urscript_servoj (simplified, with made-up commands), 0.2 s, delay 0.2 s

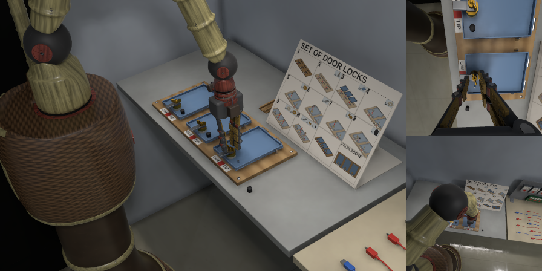R joints 19 19 46 96 0 19 57, 475 -155 893, 0 0 -100, 97 24 0, 26. Torso joints 353. Base. Camera 86 -1443 1959, 19 77 -61, 95 -31 -10
servoj([0.3353, 0.3353, 0.8089, 1.6684, -0.0063, 0.3276, 0.9940])
rq_move(205)
set_torso([0.353])
set_base([0.000, 0.000, 0.0000])

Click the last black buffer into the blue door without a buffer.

servoj([0.4394, 0.2992, 0.7605, 1.6638, -0.0038, 0.4095, 0.8788])
